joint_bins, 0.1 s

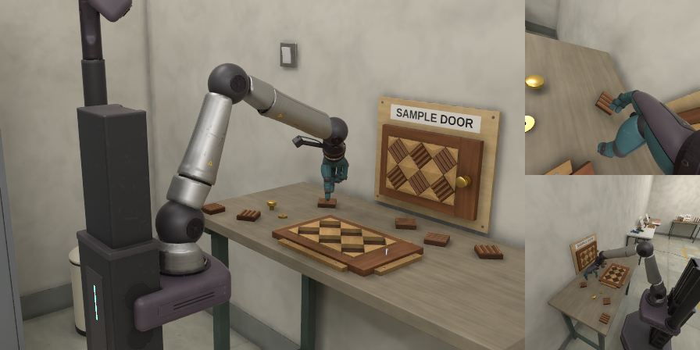R joints -7 27 -14 88 47 47 -73, 611 60 869, 0 0 -100, 75 67 0, 68, tips 15 5 125, 24 88 126, 7 89 125, -10 40 66, -22 39 59. Torso joints 494. Base. Camera -620 -1150 1377, 61 75 -26, 78 -63 0

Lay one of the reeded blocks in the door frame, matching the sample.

125 134 129 121 127 126 132 183 128 128 128 128 128 128 128 128 128 128 128 128 128 128 128 128 128 128 128
